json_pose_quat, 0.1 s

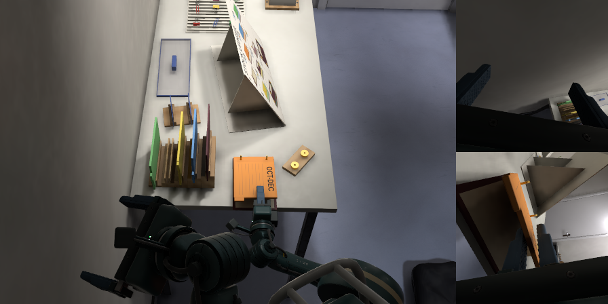R 409 -432 55, 50 -85 -15, 8 -13 99, 15. L 411 91 651, 85 4 -52, 16 -97 17, 110. Base. Camera 99 300 1331, 29 -51 -81, -86 -51 1
{"right": {"position": [0.409, -0.432, 0.055], "rotation": [0.628, 0.733, 0.198, 0.171], "gripper": 0.015}, "left": {"position": [0.411, 0.091, 0.651], "rotation": [0.038, 0.866, 0.111, 0.486], "gripper": 0.110}, "base": [0.000, 0.000, 0.000]}

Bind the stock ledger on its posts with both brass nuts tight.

{"right": {"gripper": 0.055}}
